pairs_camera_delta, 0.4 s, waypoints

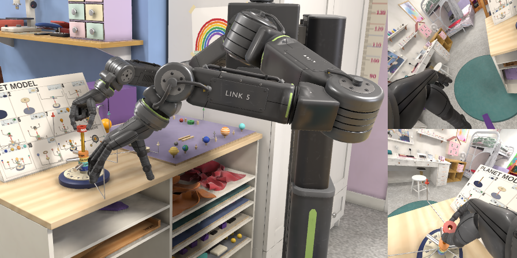R -327 -8 1321, -4 98 -19, -100 -3 7, 15, tips 13 20 105, 13 57 105, 6 38 53, -8 36 48, -18 35 43. L -130 84 831, -2 96 27, 100 1 4, 81, tips 13 10 103, 18 -89 104, 3 -90 105, -11 -90 102, -24 -88 86. Base. Camera 525, 2 -96 -27

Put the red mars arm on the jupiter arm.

R: position x=-1 y=+48 z=+14 rotation rx=+0.0 ry=+0.0 rz=+0.1 grip=-15 thumb thumb_x=+1 thumb_y=+9 thumb_z=-2 index index_x=+1 index_y=-9 index_z=-2 middle middle_x=+0 middle_y=+0 middle_z=+0 ring ring_x=+0 ring_y=+0 ring_z=+0 little little_x=+0 little_y=+0 little_z=+0 | L: position x=+0 y=+0 z=+0 rotation rx=+0.0 ry=+0.0 rz=+0.0 | base forward=+0 left=+0 turn_left=+0.0
